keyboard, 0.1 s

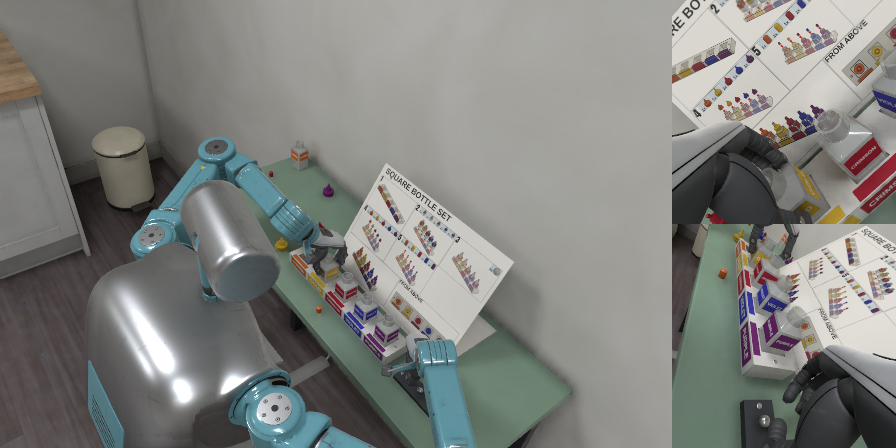R 226 1050 719, 0 100 0, 7 0 100, 11, tips 18 28 106, 17 65 108, 6 43 74. L 42 1026 1002, 0 100 1, -81 1 -58, 38, tips 14 -20 124, 22 -72 125, 4 -73 125. Base. Camera 1092, 4 66 75, 100 -6 0

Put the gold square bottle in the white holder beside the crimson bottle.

L> z2 thumb 0 1 0 index 0 -1 0 middle 0 -1 0
